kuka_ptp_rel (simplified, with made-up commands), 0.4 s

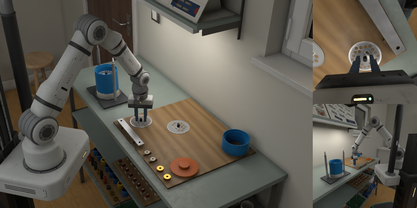R joints -59 37 110 1 33 -41, 321 432 26, 0 1 -100, -99 -16 0, 28. Torso joints 531. Base. Camera 764 -1030 1099, -20 81 -54, 97 25 0

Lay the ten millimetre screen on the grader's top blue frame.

GRIP(0.3)
